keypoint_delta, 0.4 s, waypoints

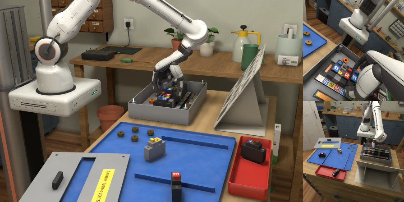R 65 519 1438, 6 100 -1, -94 6 34, 46, tips 22 21 177, 22 111 178, 9 64 89, -14 61 79, -31 59 72. Base. Camera 599, -1 36 93, 100 2 0

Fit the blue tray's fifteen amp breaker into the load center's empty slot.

R497509501487501505515500494t502537492i504464492m500500500r500500499l501500500 B500500500
